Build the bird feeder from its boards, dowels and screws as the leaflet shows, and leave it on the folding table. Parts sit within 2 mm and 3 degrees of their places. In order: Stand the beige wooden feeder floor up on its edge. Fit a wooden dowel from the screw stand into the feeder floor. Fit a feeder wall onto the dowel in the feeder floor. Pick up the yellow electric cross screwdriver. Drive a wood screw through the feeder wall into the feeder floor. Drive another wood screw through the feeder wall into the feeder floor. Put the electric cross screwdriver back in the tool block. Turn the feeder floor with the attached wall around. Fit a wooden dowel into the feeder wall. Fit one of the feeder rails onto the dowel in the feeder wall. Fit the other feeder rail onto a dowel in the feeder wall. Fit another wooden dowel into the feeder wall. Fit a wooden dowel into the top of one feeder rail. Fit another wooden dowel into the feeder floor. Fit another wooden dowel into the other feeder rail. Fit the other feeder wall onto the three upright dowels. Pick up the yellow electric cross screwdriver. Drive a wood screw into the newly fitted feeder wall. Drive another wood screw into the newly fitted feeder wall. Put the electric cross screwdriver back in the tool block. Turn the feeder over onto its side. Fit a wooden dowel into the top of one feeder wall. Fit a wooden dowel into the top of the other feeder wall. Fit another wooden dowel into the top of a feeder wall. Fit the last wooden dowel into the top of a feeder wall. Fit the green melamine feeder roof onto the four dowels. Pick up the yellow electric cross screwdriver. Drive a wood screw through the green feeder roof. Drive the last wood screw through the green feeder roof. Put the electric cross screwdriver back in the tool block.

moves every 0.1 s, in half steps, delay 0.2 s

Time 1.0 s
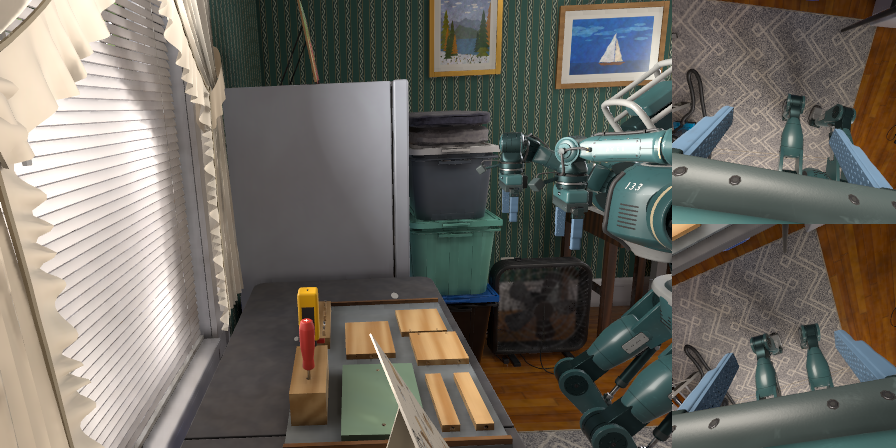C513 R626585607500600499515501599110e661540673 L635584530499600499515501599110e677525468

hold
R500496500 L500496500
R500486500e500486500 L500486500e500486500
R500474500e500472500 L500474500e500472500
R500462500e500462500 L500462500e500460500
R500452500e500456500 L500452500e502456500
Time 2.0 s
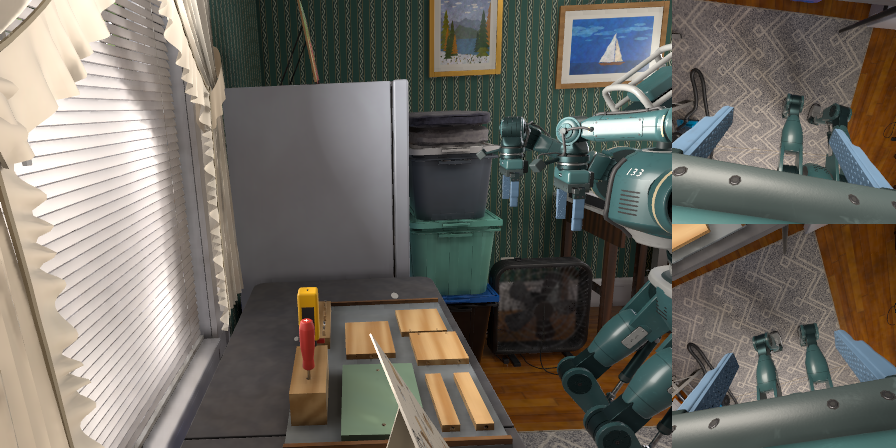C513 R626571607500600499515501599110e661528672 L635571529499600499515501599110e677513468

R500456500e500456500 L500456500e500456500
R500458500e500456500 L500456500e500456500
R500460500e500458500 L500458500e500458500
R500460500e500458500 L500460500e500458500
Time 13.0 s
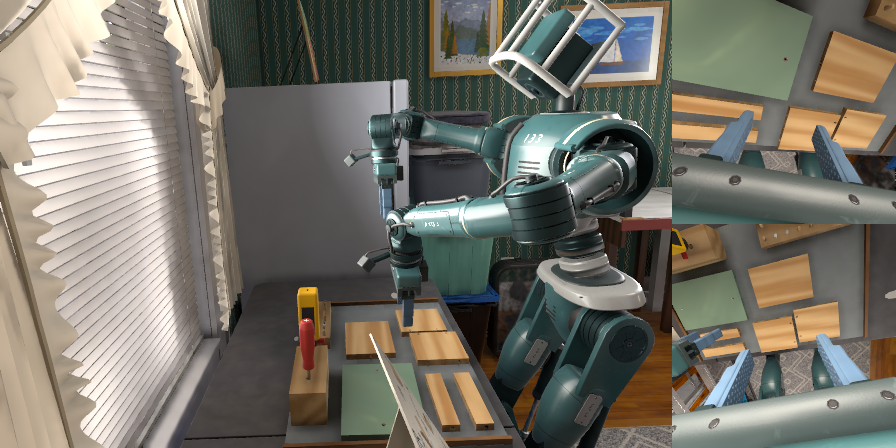C513 R528570547500599488499512599068e555514621 L531612495501597525500475597063e571538418

R480608520486500500500 L445588563536500503460
R478608520486500500500 L447586561536500503460
R478610520486500500500 L455572551530498503500
R478608520486500500500e514556514 L467552535522498502500e495550540
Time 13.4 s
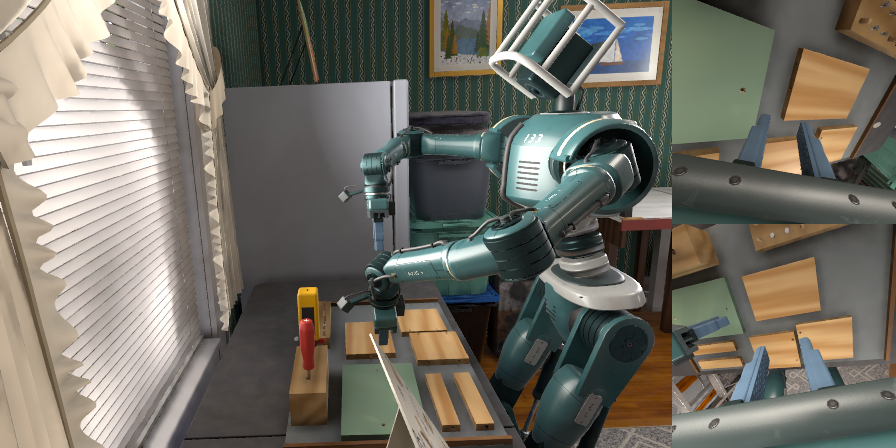C513 R523593551500598479500521598032e557528628 L521631508501587550501450587027e567553426

R480608522486502500500e514554512 L482526520
R478606522484502502500e514560506 L494508506504500502500
R478606520484500502500e514560502
R478604520486500502500
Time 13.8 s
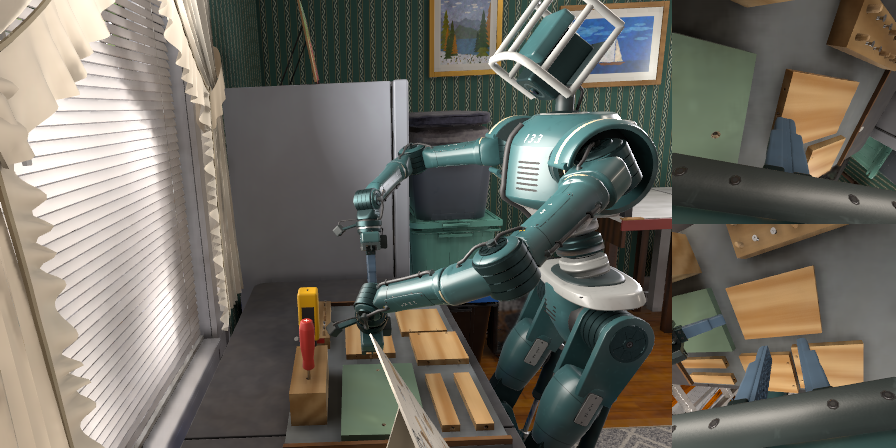C513 R519616555501595469500531595030e559541631 L515640515500580561501439580000e566564435

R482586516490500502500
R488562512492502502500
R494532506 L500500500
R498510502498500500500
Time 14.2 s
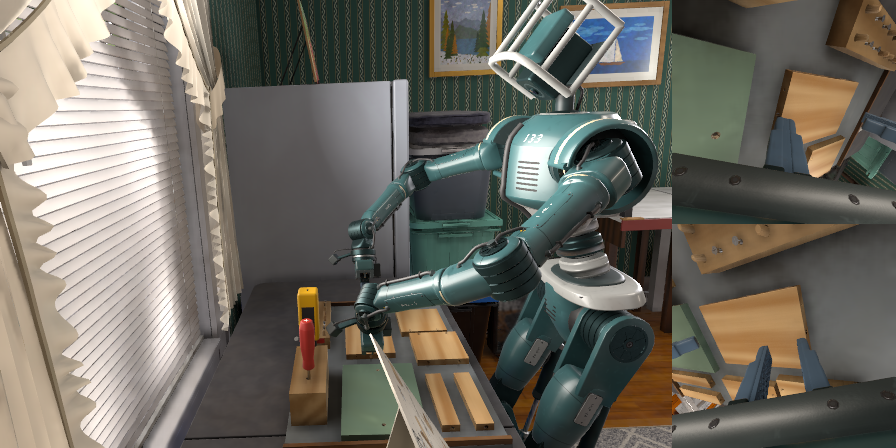C513 R515638559500592460500540592030e562555630 L515640515500579561501439579000e566564434

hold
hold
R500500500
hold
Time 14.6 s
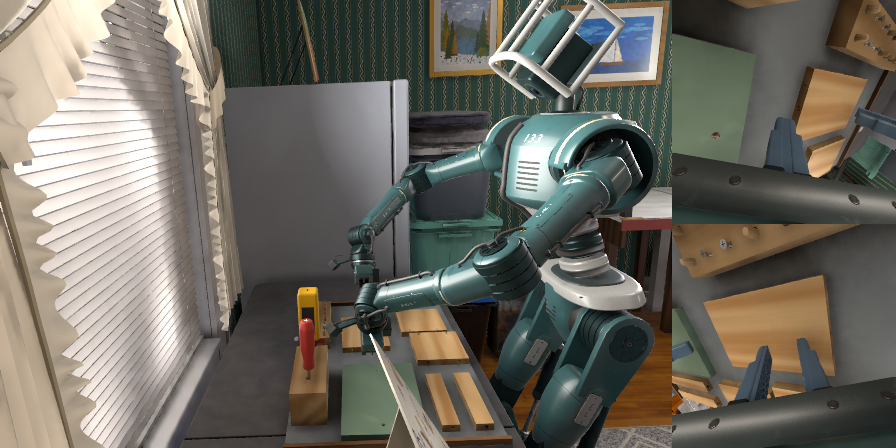C513 R514639560500591459500541591030e562556630 L515640515500579561501439579000e566564434

hold
R496500518 L498500520
R491500542 L493500546
R487502558 L491498564
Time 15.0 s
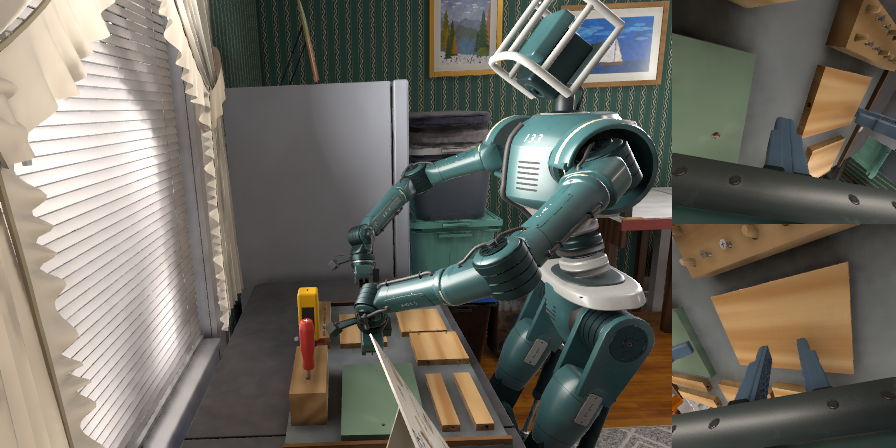C513 R514639560500591459500541591030e562556630 L515640515500579561501439579000e566564434

R487502560 L491498566
R491500542502498500500 L495498546
R496500518 L498500520500500500500
hold
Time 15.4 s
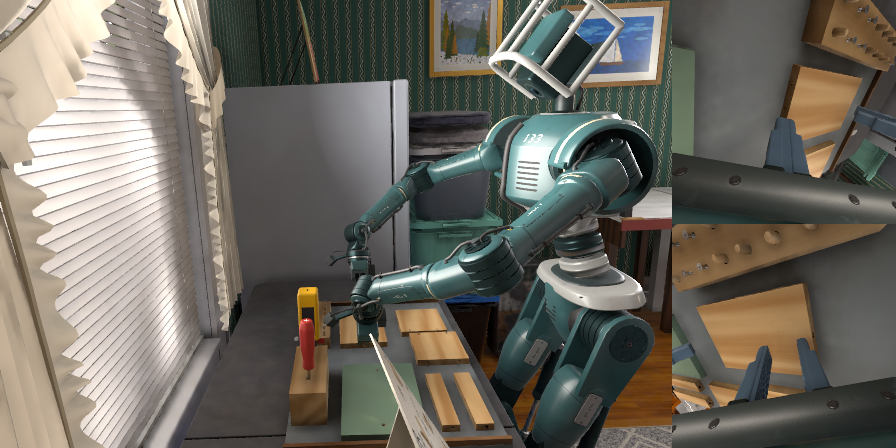C513 R512639572500591459500541591030e566556635 L514640528500579561501439579000e561566444

hold
R500506506 L500504508
R500514512 L500512514500502500500
R500524510 L500522512
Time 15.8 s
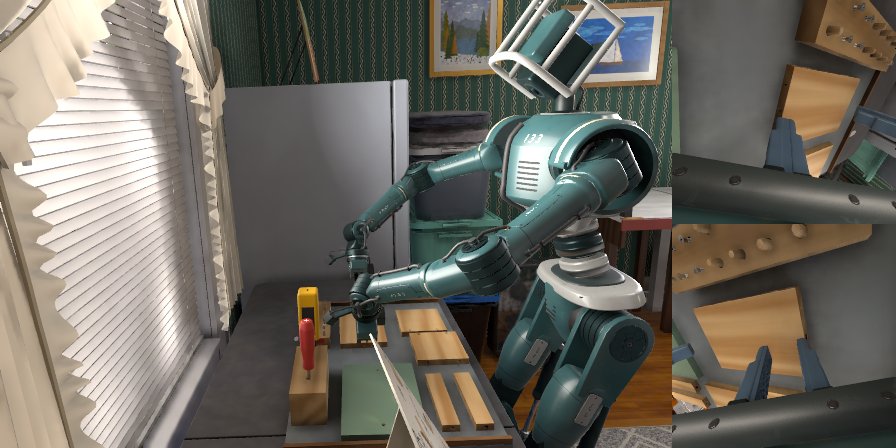C513 R512639572500592460499540592030e566556634 L513640529500579561501439579000e561566444

R500528504 L498528506
R502524500 L498524502
R500518500 L500518500
R500510498 L500510504
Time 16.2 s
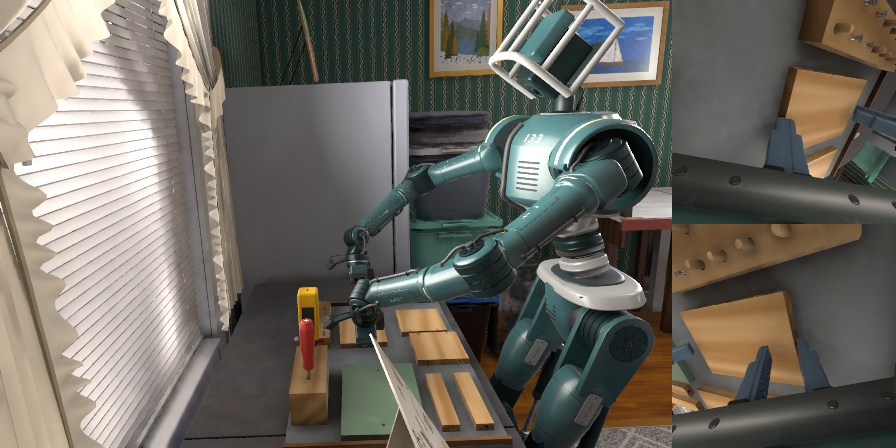C513 R512644574500592460499540592030e566558634 L513644531501579561502439579000e561569448

R500504494 L500504508
R500500492 L500500510
R500500490 L500502508
R500500490 L500502508
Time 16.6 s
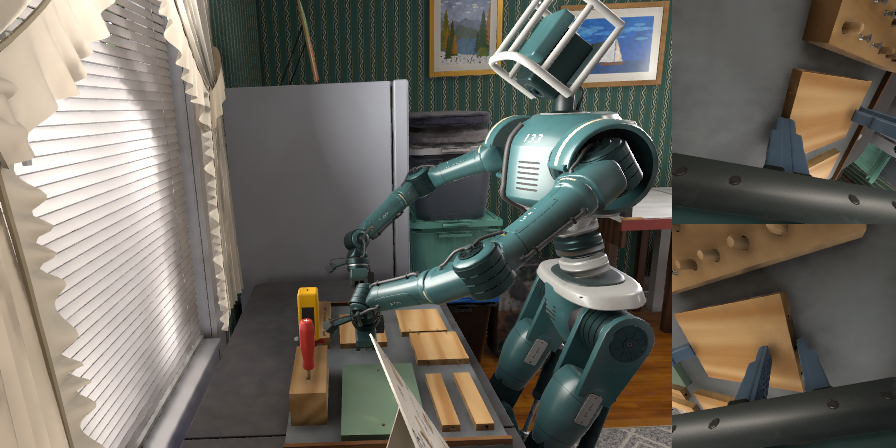C513 R512646573500592460499540592030e566559633 L513646532501579561502439579000e561570450

R500496488498500500500
R500486488498500500500 L500502508502500500500
R500470488500500500500
R500456486502500500500
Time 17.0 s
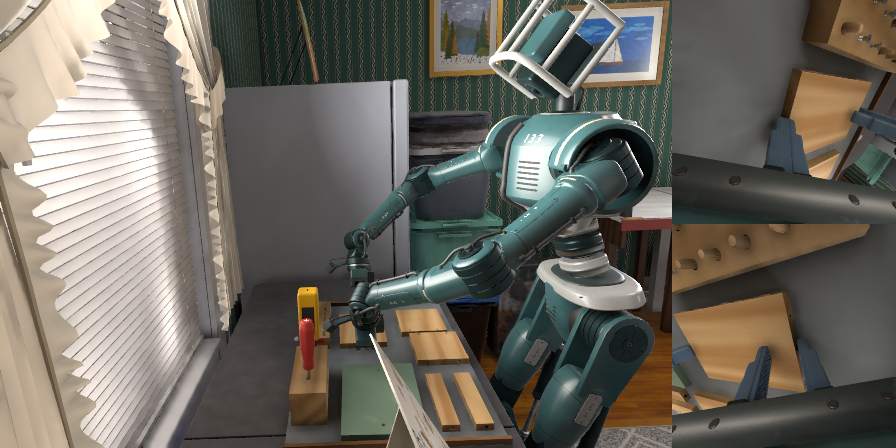C513 R512645573500592461500539592031e565558633 L513646532500580561502439580000e561570450

R500446484502500500500
R500440480502500500500
R501436474504498500500e486460500 L502504512
R501434466508498500500
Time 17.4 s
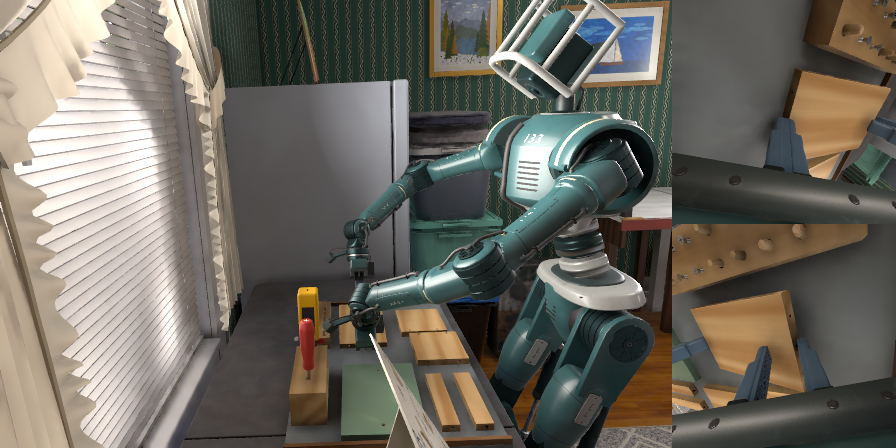C513 R512636572500593464500536593031e565554634 L513646531500580561501439580000e561570450

R501430458512500500500 L504506512
R501434450516500498500
R501438442520498498500 L504506514
R503448434522498498500 L502504512508500500500
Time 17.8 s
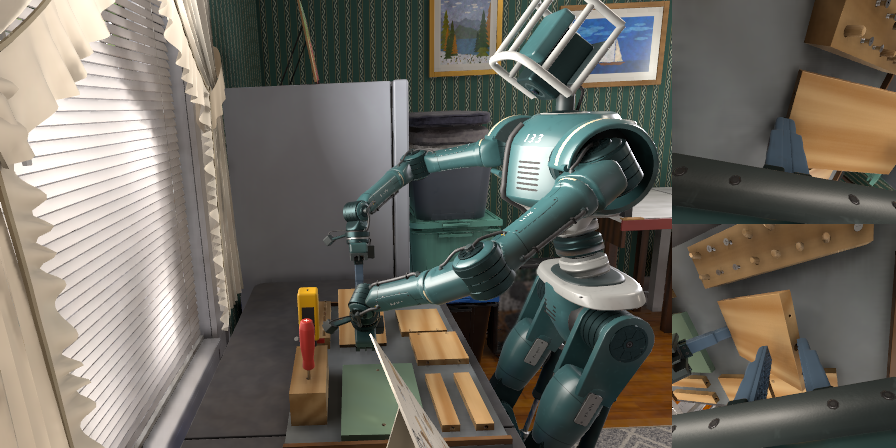C513 R511622566499596473500527596031e562546633 L513647532500580560501440580000e561570450

R503454430524500501500 L502502512512500500500
R502464424526500501500 L502500512514500500500
R502472424526500501500 L502498510516500500500
R504482424524500499500 L502498506516500498500e510512498
